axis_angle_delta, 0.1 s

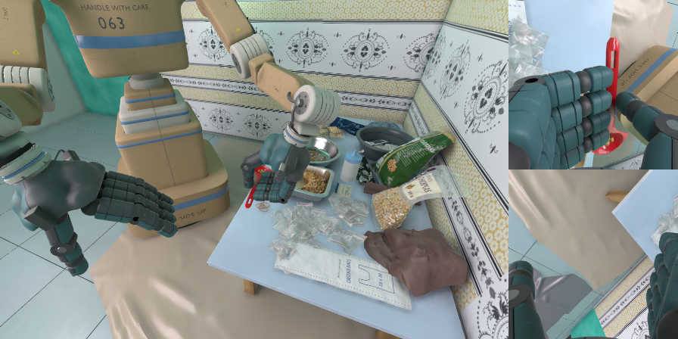R 698 -109 216, 8 35 -93, 0 94 35, 156, tips 0 -96 181, 43 93 184, 14 93 184, -14 93 184, -43 93 184. L 626 230 162, -27 -29 -92, -57 -72 39, 6, tips 0 43 181, 43 11 166, 14 11 166, -14 11 166, -43 11 166. Camera 1057 17 575, -74 32 -59, 40 92 -1

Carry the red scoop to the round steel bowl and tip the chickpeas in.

right position: 0.0 0.0 0.0; thumb: 0.0 0.0 0.0; index: 0.0 0.0 0.0; middle: 0.0 0.0 0.0; ring: 0.0 0.0 0.0; little: 0.0 0.0 0.0
left position: 1.1 -1.4 0.0; rotation: -0.33 -0.13 0.94 0.4; gripper: 0.4; thumb: 0.0 -0.2 0.0; index: 0.0 0.1 0.0; middle: 0.0 0.1 0.0; ring: 0.0 0.1 0.0; little: 0.0 0.1 -0.1
